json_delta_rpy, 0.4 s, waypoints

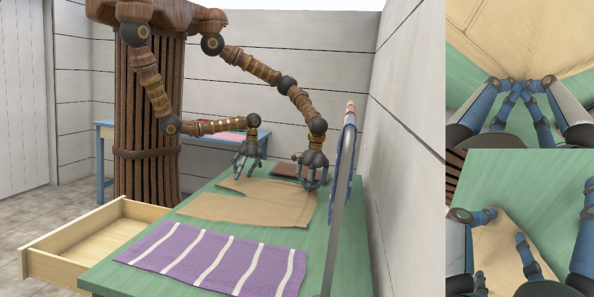R 365 280 819, 0 0 -100, 98 20 0, 53, tips 0 -73 179, 146 0 157, -1 -1 179, -146 0 158. L 717 271 848, 0 0 -100, -94 -33 0, 4, tips 0 14 175, 8 2 172, 0 -9 173, -11 0 174. Base. Camera 1386 -1158 1343, -63 75 -22, 75 65 7

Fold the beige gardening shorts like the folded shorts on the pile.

{"right": {"position": {"x": -0.5, "y": -0.5, "z": -1.8}, "grip": 0.22, "thumb": {"thumb_x": 0.0, "thumb_y": 9.2, "thumb_z": 0.0}, "index": {"index_x": 0.3, "index_y": 0.0, "index_z": -0.3}, "middle": {"middle_x": 1.0, "middle_y": 4.2, "middle_z": 2.3}, "ring": {"ring_x": -0.5, "ring_y": 0.0, "ring_z": -0.1}}, "left": {"position": {"x": 1.2, "y": 0.1, "z": 0.5}, "rotation": {"roll": 0.0, "pitch": -0.1, "yaw": 0.0}, "grip": 0.00, "thumb": {"thumb_x": 0.0, "thumb_y": -16.1, "thumb_z": -10.4}, "index": {"index_x": -19.9, "index_y": -1.6, "index_z": -14.3}, "middle": {"middle_x": -0.1, "middle_y": 21.4, "middle_z": -15.3}, "ring": {"ring_x": 23.9, "ring_y": 0.6, "ring_z": -17.4}}, "base": {"forward": -0.1, "left": 0.0, "turn_left": 0.0}}
